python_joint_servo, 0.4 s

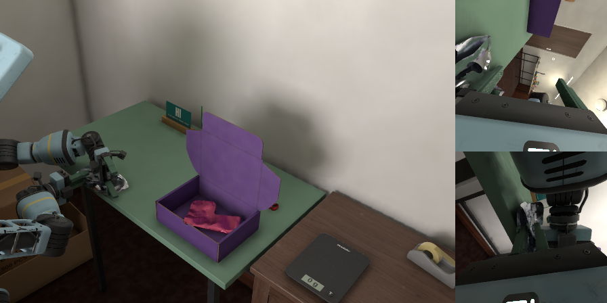R joints 83 -17 -110 73 -32 -80 -161, 479 233 22, 94 34 -5, 7 -4 100, 15. L joints 60 29 -29 84 -68 67 15, 546 96 67, 6 -98 -19, 1 -19 98, 109. Torso joints 375. Base. Camera 279 -1079 1000, 42 71 -56, 87 -48 5
right.servo_j([1.443, -0.292, -1.916, 1.272, -0.560, -1.395, -2.814])
right.gripper.move(0.015)
left.servo_j([1.045, 0.501, -0.509, 1.463, -1.188, 1.175, 0.256])
left.gripper.move(0.109)
torso.move(0.375)
base.move(0.000, 0.000, 0.000)

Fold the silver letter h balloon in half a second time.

right.servo_j([1.434, -0.273, -1.923, 1.343, -0.566, -1.445, -2.836])
right.gripper.move(0.016)
left.servo_j([1.043, 0.499, -0.508, 1.460, -1.188, 1.175, 0.252])
left.gripper.move(0.110)
